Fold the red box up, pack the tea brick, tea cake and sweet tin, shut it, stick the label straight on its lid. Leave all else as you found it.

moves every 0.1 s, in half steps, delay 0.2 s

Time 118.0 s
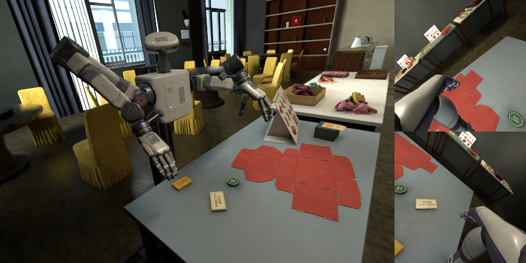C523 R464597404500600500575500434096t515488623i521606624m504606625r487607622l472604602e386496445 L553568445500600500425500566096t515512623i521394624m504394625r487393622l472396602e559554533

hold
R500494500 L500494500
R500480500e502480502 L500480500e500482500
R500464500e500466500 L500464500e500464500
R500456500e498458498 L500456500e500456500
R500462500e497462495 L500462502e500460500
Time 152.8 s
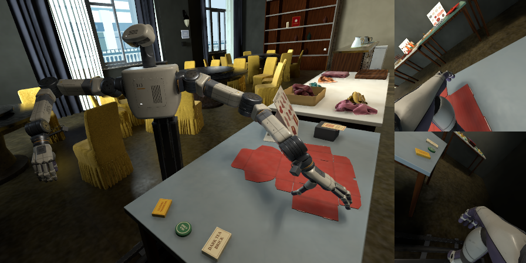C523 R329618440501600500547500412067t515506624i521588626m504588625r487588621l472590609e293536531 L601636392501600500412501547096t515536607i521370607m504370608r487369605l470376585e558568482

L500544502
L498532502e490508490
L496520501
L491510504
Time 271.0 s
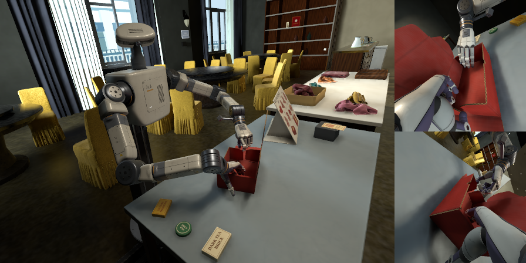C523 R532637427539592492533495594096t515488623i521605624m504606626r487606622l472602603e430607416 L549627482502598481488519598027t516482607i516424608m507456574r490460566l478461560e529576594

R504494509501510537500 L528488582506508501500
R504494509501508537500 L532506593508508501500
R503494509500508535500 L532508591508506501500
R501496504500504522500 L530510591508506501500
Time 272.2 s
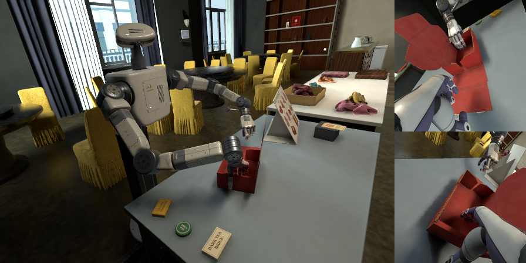C523 R531636430495599491541510591096t515488623i521606624m504606626r487607622l473602604e447597417 L562633521500600491498509600027t516482607i516424608m507456574r490460566l478461560e520568615

hold
hold
hold
hold
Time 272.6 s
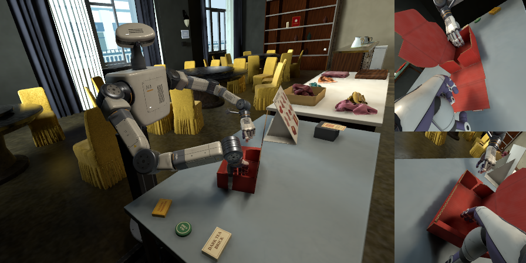C523 R531636430495599491541510591096t515488623i521606624m504606626r487607622l473602604e447597417 L562636521500600492498508600027t516482607i516424608m507456574r490460566l478461560e520569614

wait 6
R498498502 L500498500
R497496504 L498498502
hold
hold
hold
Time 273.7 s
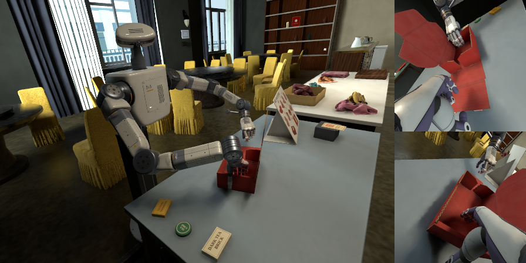C523 R531635431496599491541510591096t515488623i521606624m504606626r487607622l473602604e447598417 L562635521500600492498508600027t516482607i516424608m507456574r490460566l478461560e520568614

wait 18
R500504498 L500504500
R501518496 L500522498
R501532494 L499542496
R501536496 L499548496
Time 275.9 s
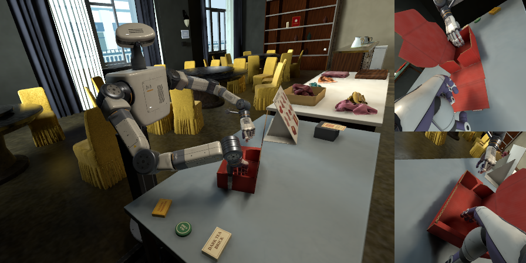C523 R531636430496599491541510591096t515488623i521606624m504606626r487607622l473602604e447598417 L562636521500600492498508600027t516482607i516424608m507456574r490460566l478461560e520569614

R500532498 L499542496
R498532500 L500530498
R496538499m498502500 L500524498
R496538497m498503501 L502514490
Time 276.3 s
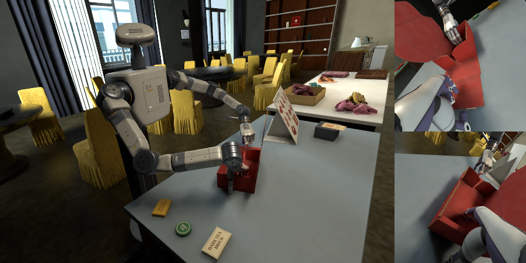C523 R531641430497600492541509591096t515488623i521606624m505605625r487607622l473602604e447598418 L561645520500600492498508600027t516482607i516424608m507456574r490460566l478461560e520573612

L499508484
Rm498504503 L498506479t500501500
L497506481500500500500
Rm498505503
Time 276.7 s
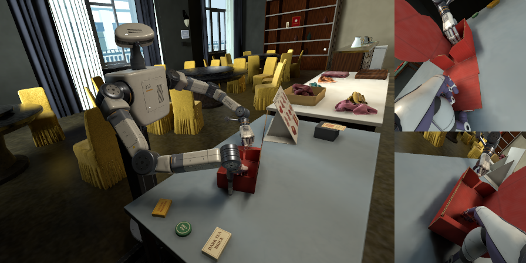C523 R531641430499600494541505591096t515488623i521606624m505604623r487607622l473602604e446599418 L561647519501600492498508600027t516482607i516424608m507456574r490460566l478461560e521574610

Rm498506503 L498506487
Rm498507503 Lt502498499
Rm498508502 Lt502497499
R498536498m497508502 Lt503496499
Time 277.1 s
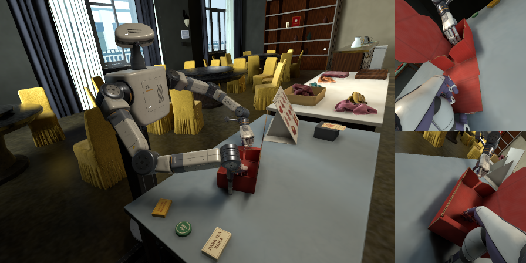C523 R531641430500600495541505591096t515488623i521606624m505603625r487607622l473602604e446599418 L560646518501600492498508600030t514485607i516424608m507456574r490460566l478461560e521575610

Rm497509501
hold
Rm497510500 Lt503496499
Lt504495498
Rm496511500
Lt504495498
Rm496511500 Lt504495498
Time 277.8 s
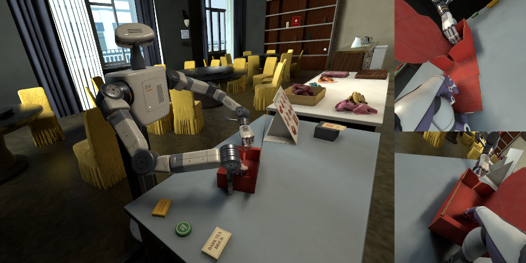C523 R531641430500600495541505591096t515488623i521606624m505604626r487607622l473602603e446599418 L561646518501600492498508600029t515484607i516424608m507456574r490460566l478461560e521575610

Rm496512500
hold
R500536500m496513499 L499502486
R500534500 L498496489
L498488489t504495497
Rm495513498 L498480487
Rm495513498 L497472483
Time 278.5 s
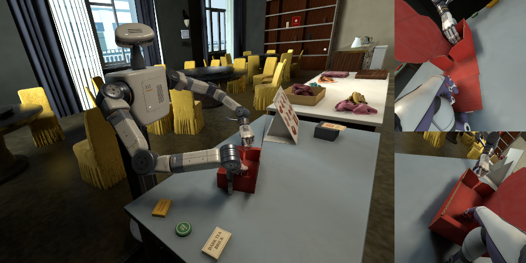C523 R531641430500600495541505591096t515488623i521606624m505605626r487607622l472602603e446599418 L561646518501600492499508600028t516483607i516424608m507456574r490460566l478461560e521574610

Rm495514498 L496468479t504496497
L494468475e509484497
L493470470
L492476468
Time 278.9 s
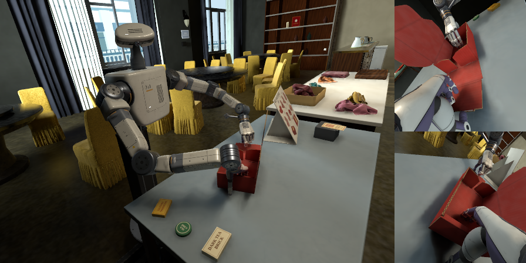C523 R531641430499600495541505591096t515488623i521606624m504605625r487607622l472602603e446599418 L560640518501600492498508600026t516481606i516424608m507456574r490460566l478461560e521572611

Rm496514498 L491484470t503498498
L497492485493500503500t502499499
Rm496515498 L505500507483500503500
L511516526477498502500t501501500
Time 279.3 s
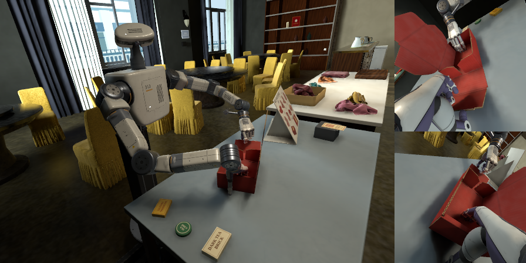C523 R531641430499600495541505591096t515488623i521606624m504606625r487607622l472602603e446599418 L559633514502600492498508600025t517480605i516424608m507456574r490460566l478461560e522569611

L520534538476498500500t499502501
Rm497504500 L516552533480498500500t498503502
Rm498501501 L511564518484500501500t498503501
Rm499499502 L501552492488500500500
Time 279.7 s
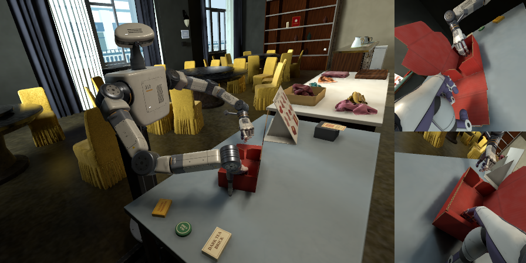C523 R531642429499600495541505591096t515488623i521606624m502616623r487607622l472603603e446599418 L560635518501598478498522598025t519480605i516424608m507456574r490460566l478461560e518571616

Rm499497502 L493526470t499501500
Rm500495503 L490498464
Rm500494503 L491478470498500502500
Rm500493503 L496458475494500501500e508482503
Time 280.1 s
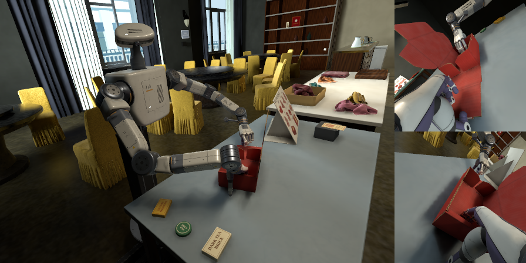C523 R531642430500600495541505591096t515488623i521606624m502616623r487607622l472603603e446599418 L560644517501595469498531595027t516482606i516424608m507456574r490460566l478461560e515578615

Rm500491503 L496446477492500501500e507476507
Rm500490504 L492440474492500501500
Rm501489504 L492434468492500501500
Rm501488504 L489436459490500500500
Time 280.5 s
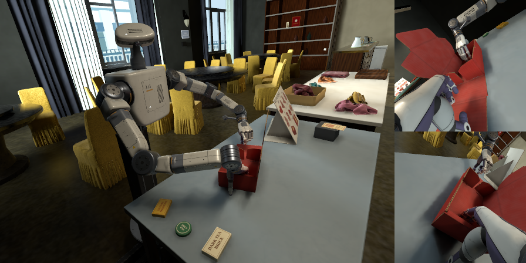C523 R531641430500600495541505591096t515488623i521606624m503614624r487607622l472603603e446599418 L558636512501594466498534594028t516483606i516424608m507456574r490460566l478461560e517575615

Rm501487504 L488444455490500500500
Rm501486504 L487450449
Rm501485504 L484456444498500502500
Rm501485504 L481464438
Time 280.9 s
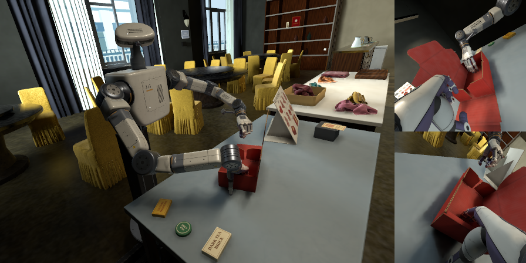C523 R532641430500600495541504591096t515488623i521606624m503612624r487607622l472603603e446599418 L555622504501591459498541591028t516483606i516424608m507456574r490460566l478461560e518572615

Rm501484504 L479472433506500501500e534488459
Rm501483504 L480480431512500500500e539484450
Rm502482504 L482486432516500501500e539488442
L483496436518500501500e536492437
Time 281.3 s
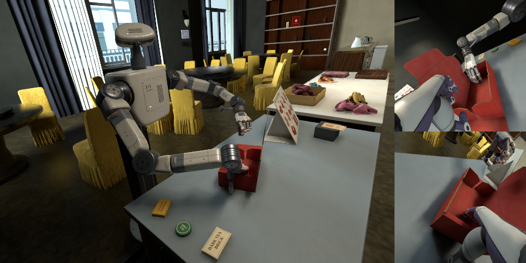C523 R532641431500600495541504591096t515488623i521606624m503611624r487607622l472603603e446599418 L550613491501592460498540592028t516483606i516424608m507456574r490460566l478461560e524570608

Rm502481504 L484502440518500499500
Rm501481504 L489504457514500499500
Rm501480504 L496504479
Rm501479504
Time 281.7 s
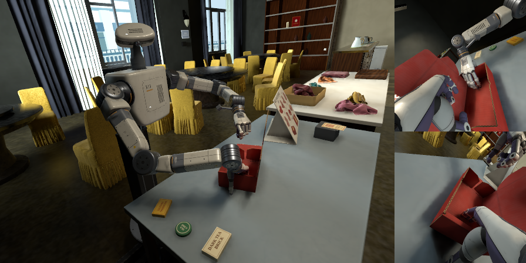C523 R532641431500600495541504591096t515488623i521606624m504610624r487607622l472603603e446599419 L546612479501596471498529596028t516483606i516424608m507456574r490460566l478461560e532568595

hold
Rm502478504
hold
Rm502478503
